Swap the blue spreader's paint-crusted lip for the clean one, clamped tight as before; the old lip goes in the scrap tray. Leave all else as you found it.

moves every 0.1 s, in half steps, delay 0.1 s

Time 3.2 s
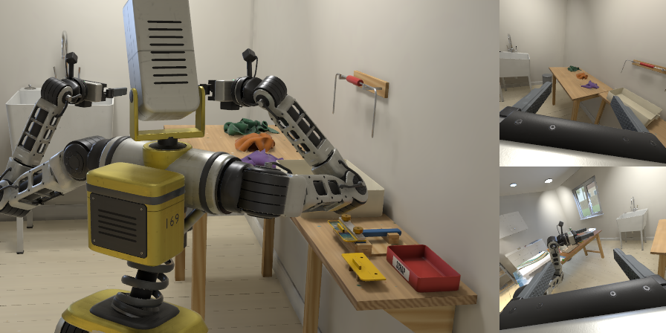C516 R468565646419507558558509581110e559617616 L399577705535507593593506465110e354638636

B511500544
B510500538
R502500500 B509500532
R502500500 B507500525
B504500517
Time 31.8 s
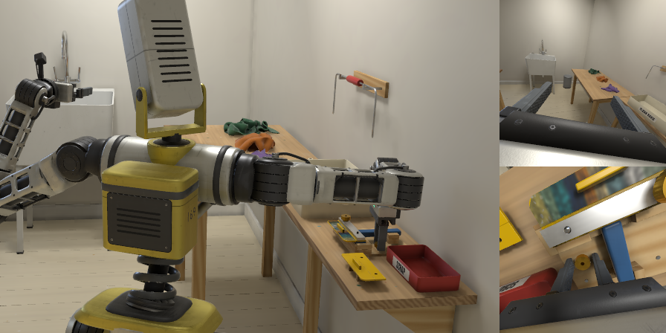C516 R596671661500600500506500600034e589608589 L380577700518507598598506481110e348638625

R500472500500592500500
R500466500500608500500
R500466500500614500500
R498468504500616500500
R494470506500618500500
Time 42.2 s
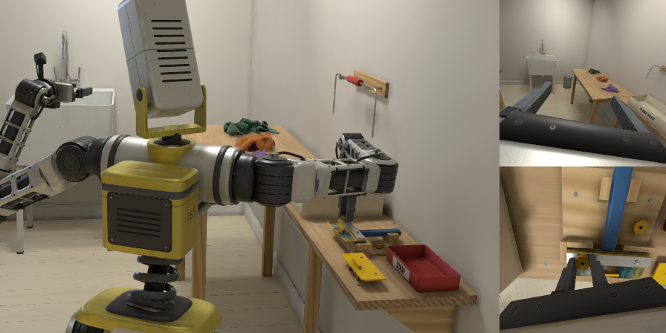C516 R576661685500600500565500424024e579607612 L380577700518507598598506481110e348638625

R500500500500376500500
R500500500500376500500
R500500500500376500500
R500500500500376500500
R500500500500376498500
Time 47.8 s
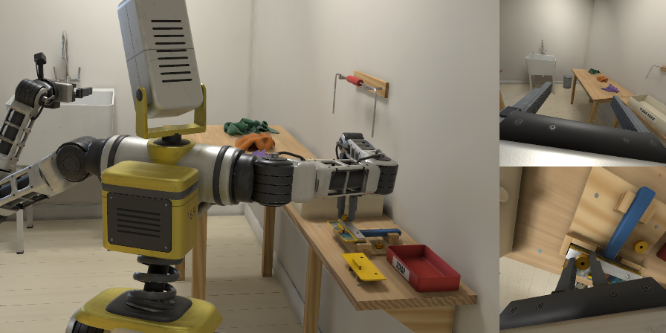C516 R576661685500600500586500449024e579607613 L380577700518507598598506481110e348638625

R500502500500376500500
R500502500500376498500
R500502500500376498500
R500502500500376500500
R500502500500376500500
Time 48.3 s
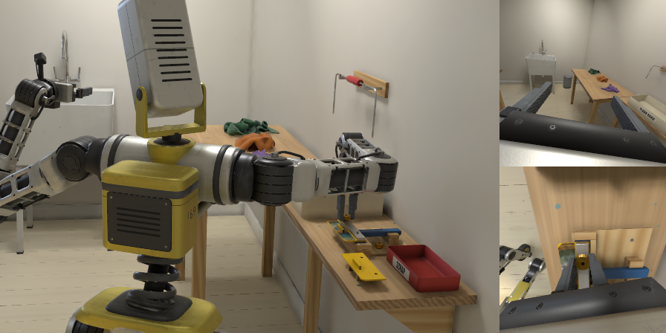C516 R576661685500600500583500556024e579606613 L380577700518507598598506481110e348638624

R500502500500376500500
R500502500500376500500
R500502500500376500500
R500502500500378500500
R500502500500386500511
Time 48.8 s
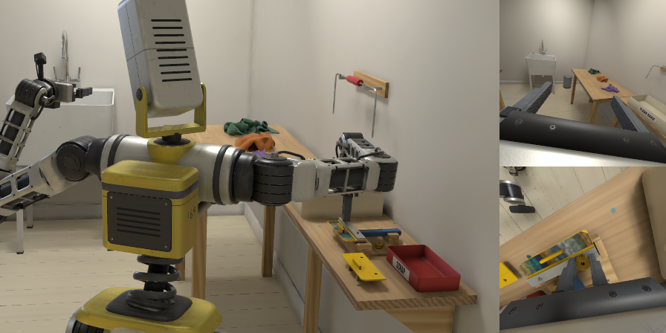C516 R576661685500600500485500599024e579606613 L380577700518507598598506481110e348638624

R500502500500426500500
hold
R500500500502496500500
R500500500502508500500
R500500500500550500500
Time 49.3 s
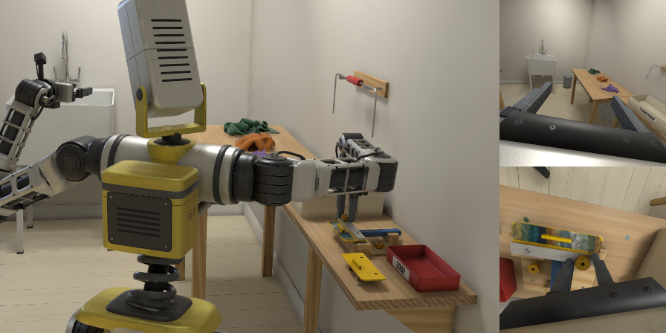C516 R576661685500600500445500583035e579606612 L380577700518507598598506481110e348638624

R500500500500596500500
R500500500500618500500e500494502
R500500500500622500500
R500498502500624500500
R500500500500624500500
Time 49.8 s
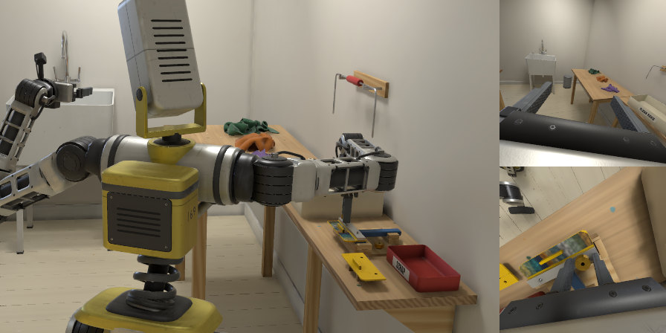C516 R576661685500600500531500595035e579606613 L380577700518507598598506481110e348638624

R500500500500624500500
R500500500500622500500
R500500500500622500500
R500500500502624500500
R500500500502624500500
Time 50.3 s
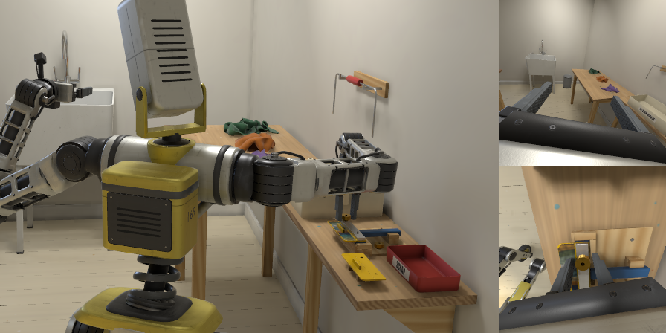C516 R576661685500600500599500513035e579607613 L380577700518507598598506481110e348638625

R500500500500624500500
R500500500500624500500
R500500500500622500500
R500500500500622500500
R500500500500624500500e500496500
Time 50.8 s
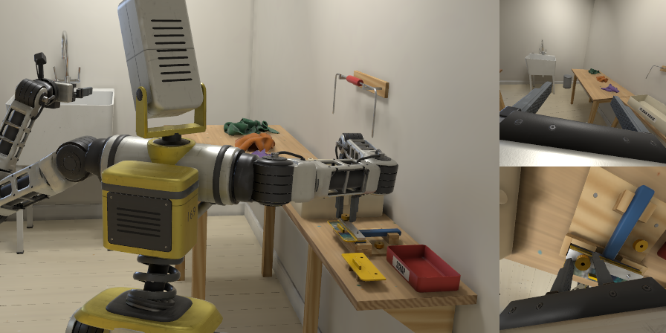C516 R576661685500600500555500416035e579608613 L380577700518507598598506481110e348638624

R500500500500624500500
R500500500500624500500
R500500500500624500500
R500500500500622500500
R500500500500622500500
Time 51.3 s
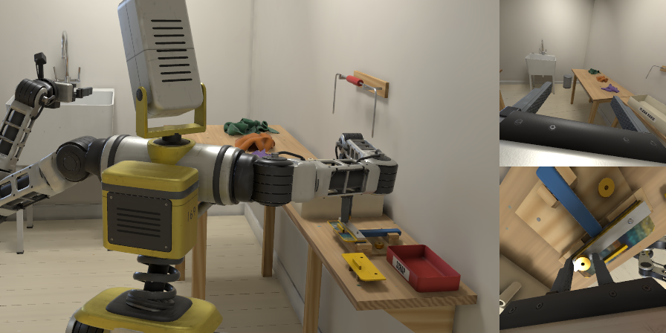C516 R576661685500600500448500415035e579608613 L380577700518507598598506481110e348638625

R500500500500616500465
R500500500500574500500
R500500500500528500500
hold
hold
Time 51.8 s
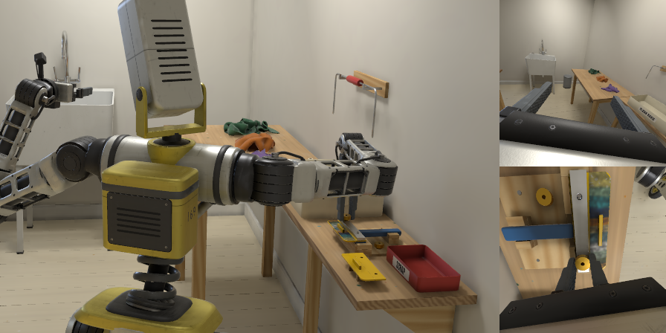C516 R576661685500600500406500465024e579608613 L380577700518507598598506481110e348638625

hold
R500500500500450500500
R500500500500400500500
R500500500500380500500
R500500500500378500500
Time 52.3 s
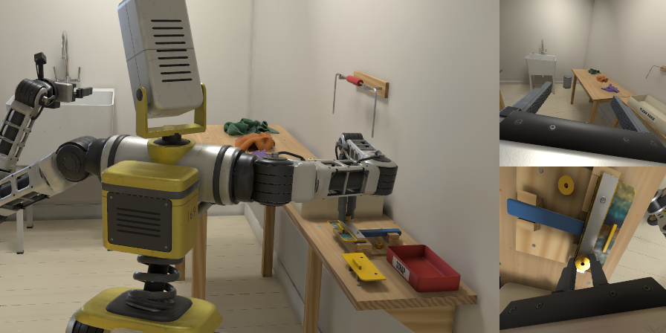C516 R576661685501600500440500420024e579608613 L380577700518507598598506481110e348638625

R500500500500378500500
R500500500500378500500
R500500500500378500500
R500500500500378500500e502490498
R500500500500376500500
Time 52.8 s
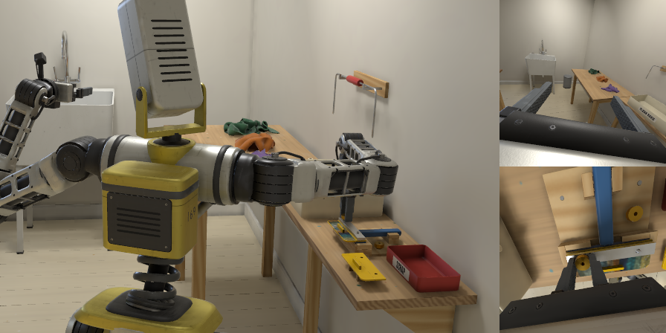C516 R576661685500600500545500411024e579607613 L380577700518507598598506481110e348638625

R500500500500376500500
R500500500500378500500
R500500500500378500500
R500500500500378500500
R500500500500378500500
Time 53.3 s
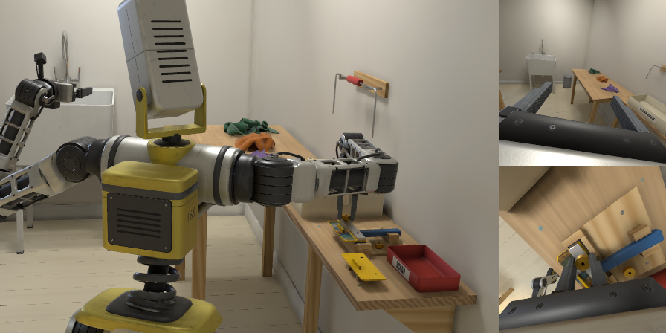C516 R576661685500600500600500501024e579606613 L380577700518507598598506481110e348638625

R500500500500378498500
R500500500500376498500
R500500500500376500500
R500500500500378500500
R500500500500378500500
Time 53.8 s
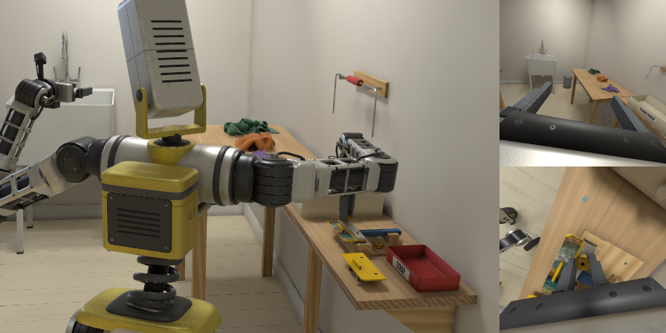C516 R576661685500600500543500590024e579606613 L380577700518507598598506481110e348638625

R500500500500378500500
R500500500500378500500
R500500500500376500500
R500500500500376500500
R500500500500378500500
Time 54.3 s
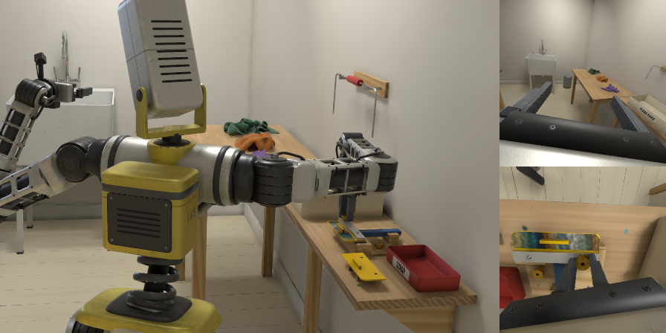C516 R576661685500600500438500578024e579606613 L380577700518507598598506481110e348638625

R500500500500378500500e500492500
R500498500500386500500
R500494500502428500500
R500490500500472500500
R500486500
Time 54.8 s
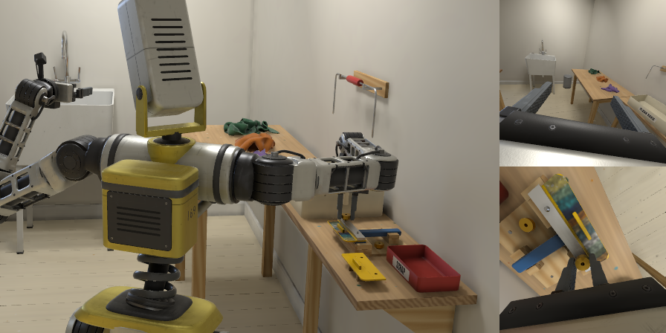C516 R576660685500600500401500513024e579605613 L380577700518507598598506481110e348638624

R498488500500500500500
R500492500
hold
hold
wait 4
R508502504500514500500
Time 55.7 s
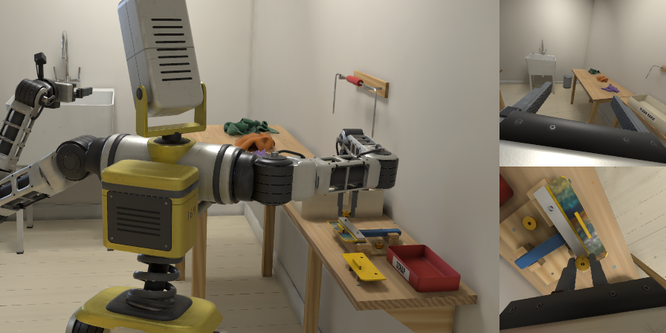C516 R576658685500600500401500513024e579604613 L380577700518507598598506481110e348638624

R518502507500534500500
R533504512500562500500
R547504516500586500500
R553508517500602500500
R549516518502608500500
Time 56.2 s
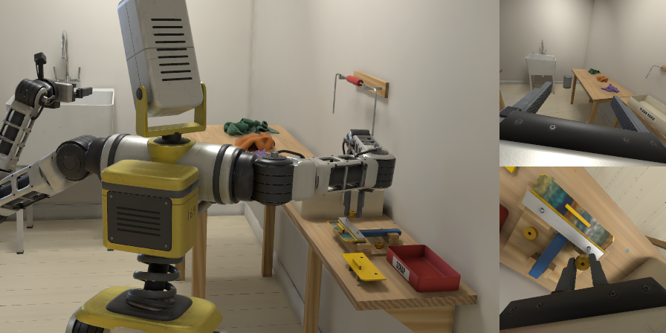C516 R584659687500600500420500560024e577605616 L380577700518507598598506481110e348638624

R535530512502612498500
R520542507500608498500
R510548504500586500500
R504544502500560500500
R500530500500530500500
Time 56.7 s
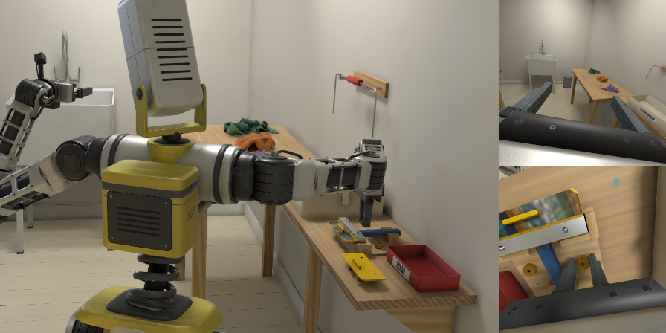C516 R591669690500600500497500600024e574609620 L380577700518507598598506481110e348638624

R498516500500510500511
R500508500
hold
hold
hold
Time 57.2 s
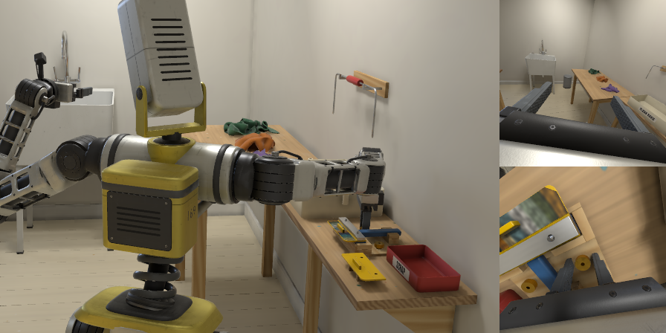C516 R590672690500600500506500600035e573610620 L380577700518507598598506481110e348638624

hold
R500482500500522500500
R500464500502546500500
R498448502510564504500
R498442502518570509500
R494446494527568513500
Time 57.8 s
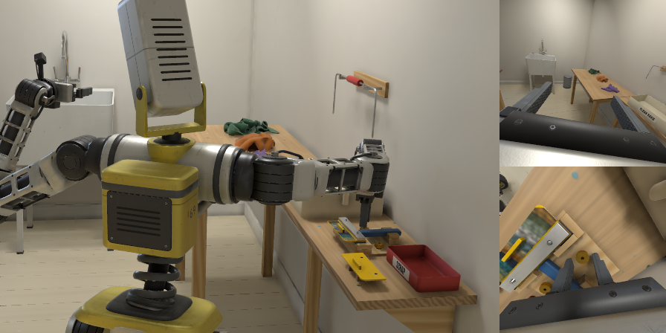C516 R590662690499600507546494589035e577607615 L380577700518507598598506481110e348638624

R487460483533562516497
R478476467535558520500
R474486453535556524500
R467492446533552528500
R465492444534550532500
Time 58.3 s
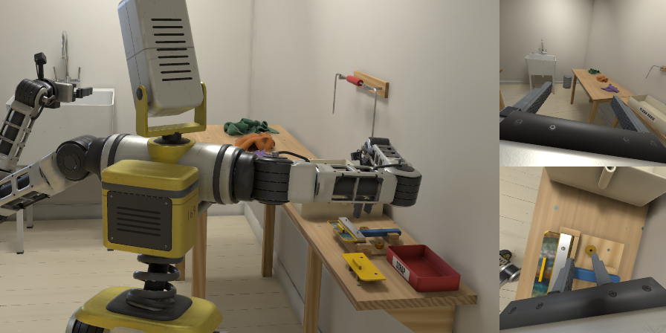C516 R585656681493591540586485549032e589608587 L380577700518507598598506481110e348638624

R468492450530544533500
R472492457523538529500
R480496469517526523500
R489498481511516515500
R496500492
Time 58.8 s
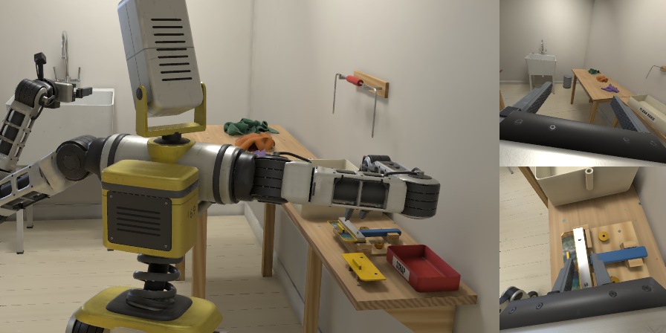C516 R578654671489579560598499519032e590605566 L380577700518507598598506481110e348638624

hold
hold
hold
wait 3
R498512506
R497526512
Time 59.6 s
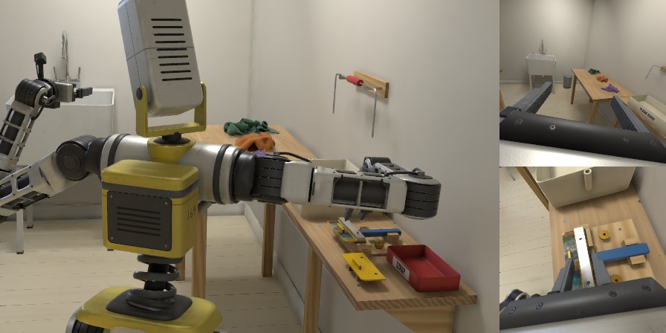C516 R578655671489579560598500519032e590605566 L380577700518507598598506481110e348638624

R497534512
R498532508
R498524504
R500516502
hold
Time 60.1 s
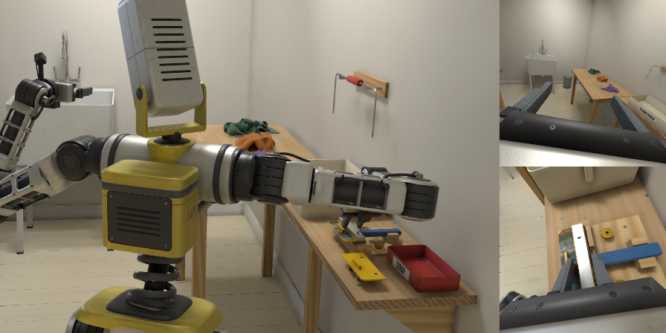C516 R578662673489579560598500519032e590608569 L380577700518507598598506481110e348638624

hold
hold
R500500498500500500468
hold
R500500500
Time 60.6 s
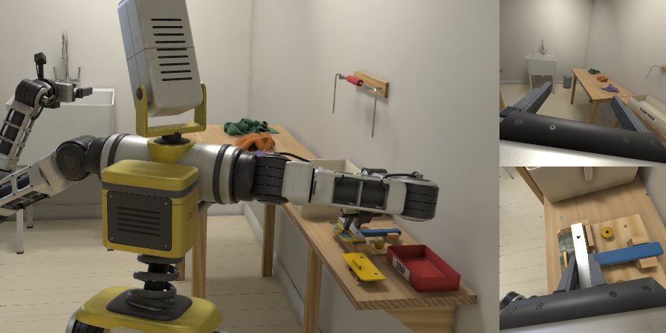C516 R578662673489579560598500519021e590608569 L380577700518507598598506481110e348638624

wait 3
R500494500
R500488500
R500478500
R498470500
R488464499
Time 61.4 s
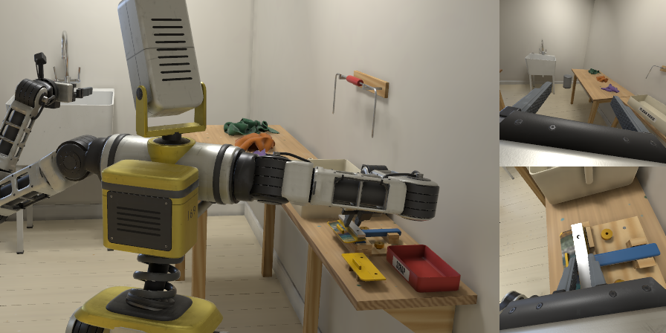C516 R577658673489579560598500519021e590607568 L380577700518507598598506481110e348638624

R474468495
R447486489
R427504486
R425522486
R437534487
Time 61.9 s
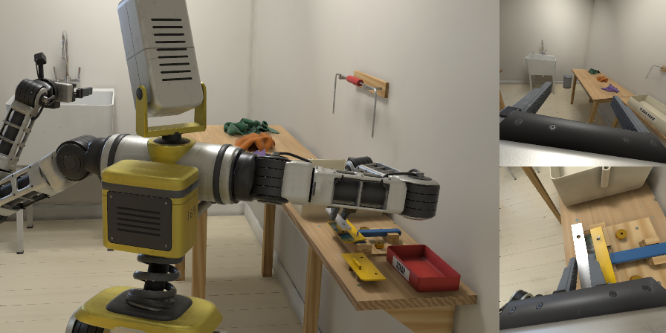C516 R564656671489579561598499519021e590607568 L380577700518507598598506481110e348638624

R459552490
R480564495e500512510
R492560500e501508512
R498546500
R500530498
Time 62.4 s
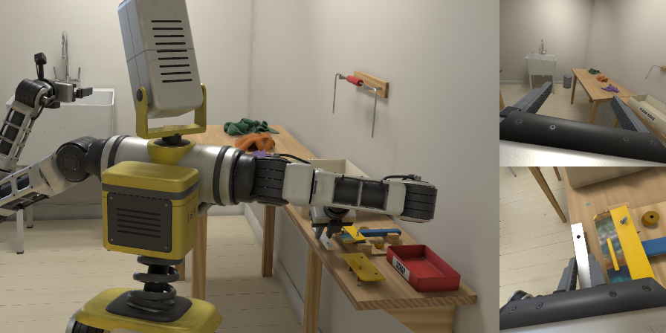C516 R558670670489579561598500519021e590610571 L380577700518507598598506481110e348638625

R500520498500500500510
R500508502500500500508
hold
hold
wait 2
R500484498
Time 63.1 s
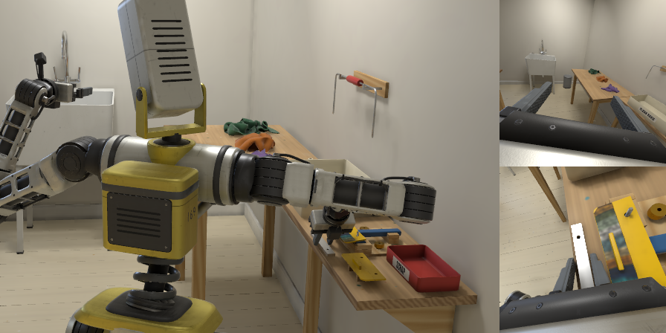C516 R558673669489579560598500519029e590610572 L380577700518507598598506481110e348638625

R502462498
R504438500
R510426502500500500493
R534438500
R556460499498500500492
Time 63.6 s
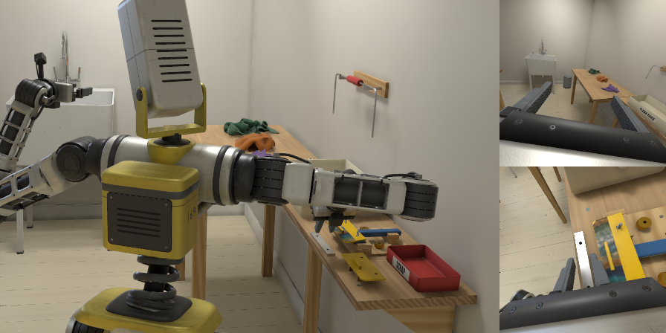C516 R559660669489579560598500519021e590607568 L380577700518507598598506481110e348638625

R558480499
R542490500
R524496501
hold
hold
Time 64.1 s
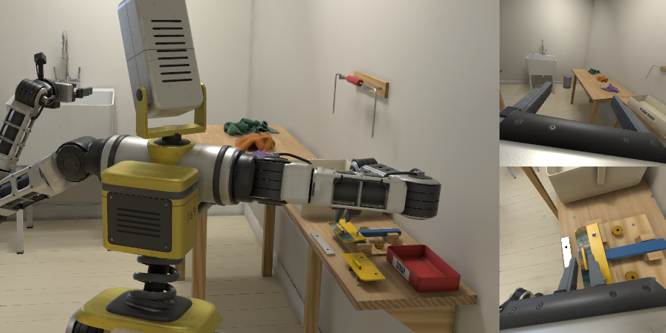C516 R570655669489579560598500519019e590605566 L380577700518507598598506481110e348638625

hold
hold
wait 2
R498512508
R497522514
R497528512
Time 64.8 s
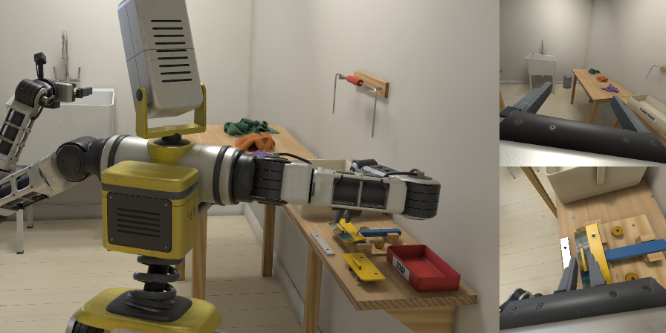C516 R570658671489579560598500519019e590606567 L380577700518507598598506481110e348638625

R498528506
R500522502
R500514502
hold
hold
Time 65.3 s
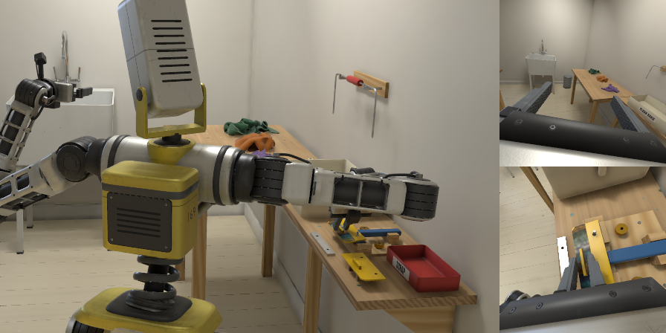C516 R570663672489579560598500519019e590608569 L380577700518507598598506481110e348638625

hold
R500500500500500500481
hold
hold
hold
hold
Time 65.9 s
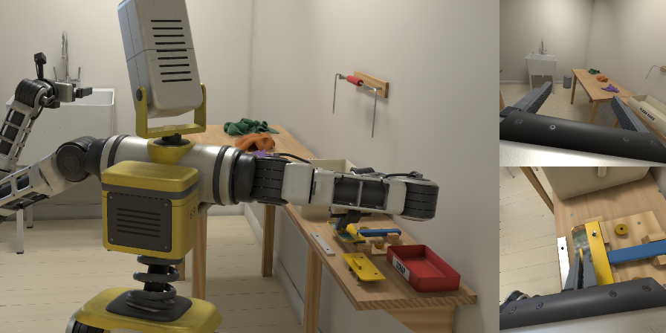C516 R570662672489579560598500519004e590607569 L380577700518507598598506481110e348638625

hold
R500496498
R500488498
R500474500
R502466498
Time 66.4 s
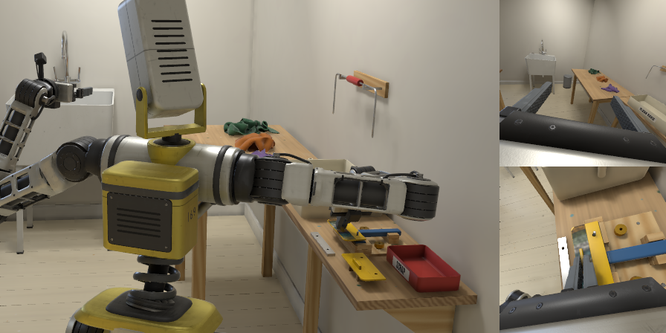C516 R570660671489579560598500519004e590607569 L380577700518507598598506481110e348638625

R513466483
R530472462
R551486441
R564500425500502500500
R568508419
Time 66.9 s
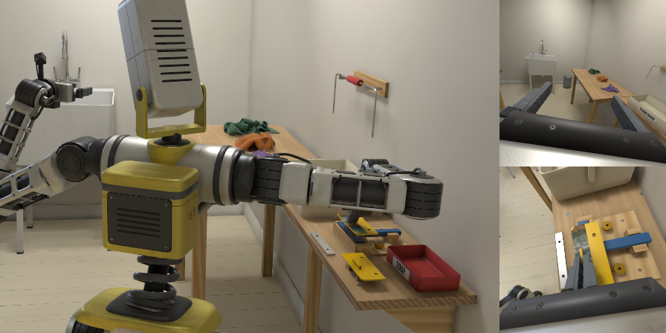C516 R580655660489579560598500518004e589602555 L380577700518507598598506481110e348638625

R568506417
R570506417e475480429
R570508417e473486437
R568508419e473490445
R568508421e476490455
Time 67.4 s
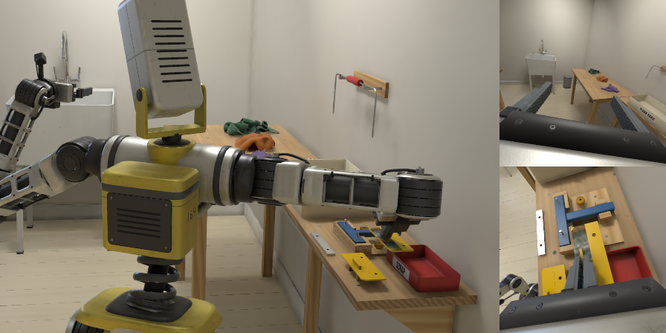C516 R597656638489579560598500518004e582596538 L380577700518507598598506481110e348638625

R559506431e478496461
R547504444
R534504460
R521502475
R510502490
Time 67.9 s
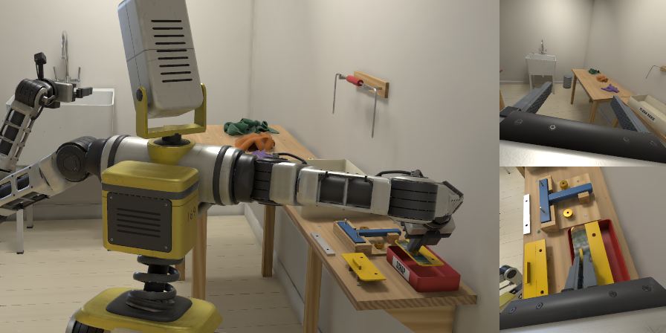C516 R609657624489579560598500518004e578596532 L380577700518507598598506481110e348638625

hold
R500500500
hold
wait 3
R498512500
R498524500
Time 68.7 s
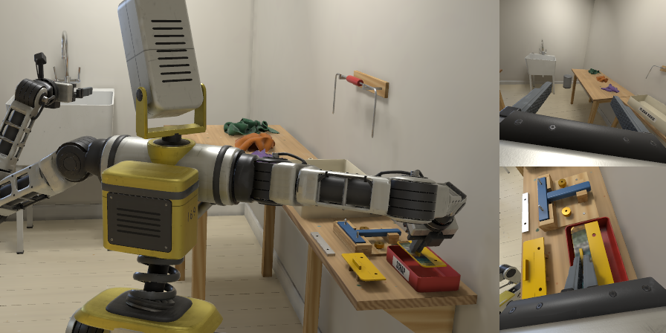C516 R609658624489579560598500518004e578596532 L380577700518507598598506481110e348638625

R496540500502502500500
R496550500
R496546500
R498534500
R500522500
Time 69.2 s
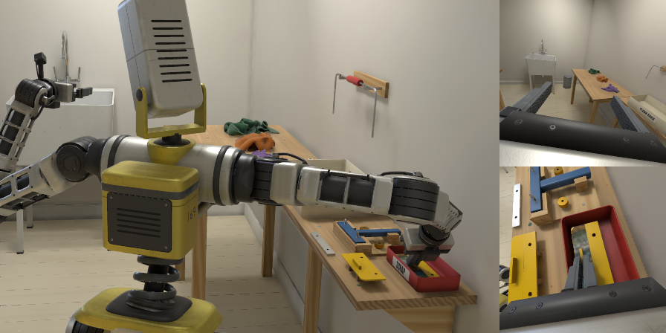C516 R608668624490579561599500517004e579597534 L380577700518507598598506481110e348638625

R500514500
hold
hold
hold
R500504498498500500512
hold
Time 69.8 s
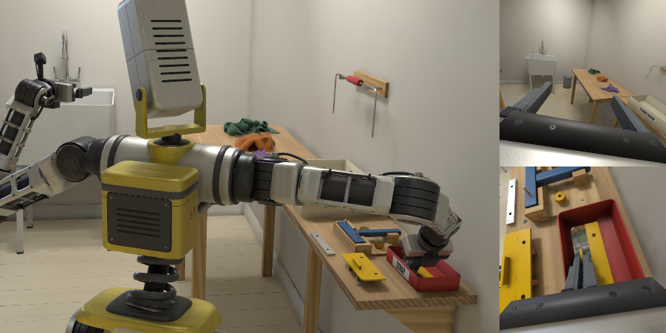C516 R608670624490579561599500517004e580597534 L380577700518507598598506481110e348638625

hold
hold
R498490500
R498470500
R494450498
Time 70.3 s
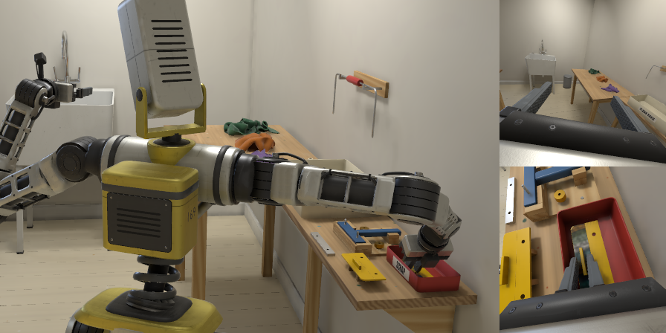C516 R608670624490579560599500517016e579597533 L380577700518507598598506481110e348638625

R486438497
R462444494e479486471
R433468489498498500500e472484463
R411488484498498500503e468478462
R401498483498500500500e468474467
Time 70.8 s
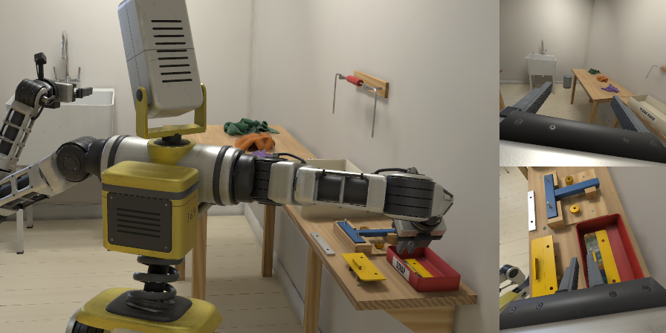C516 R597658622490580559598500517018e573592526 L380577700518507598598506481110e348638625

R403502483e471474473
R415504486498500500500e477476481
R435502489
R458502492
R476502495
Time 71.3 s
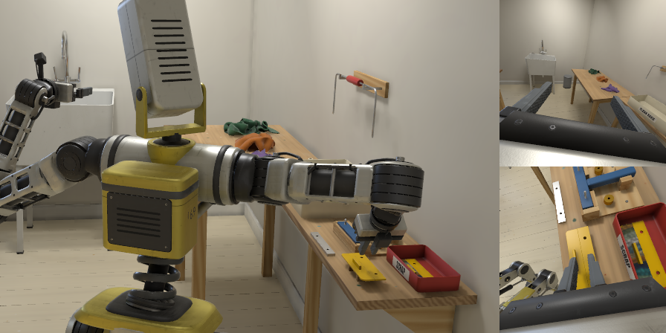C516 R576658618490581558599500517019e567586521 L380577700518507598598506481110e348638625

hold
R498500500
hold
hold
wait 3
R498512506
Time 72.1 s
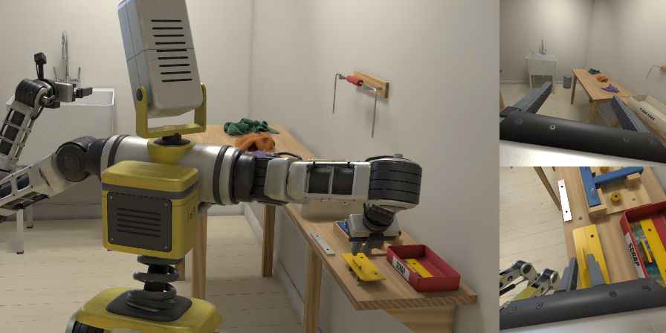C516 R574658618490581558599500517019e567586521 L380577700518507598598506481110e348638625

R497526512
R499534514
R498534510
R498526504500498500500
R498516502
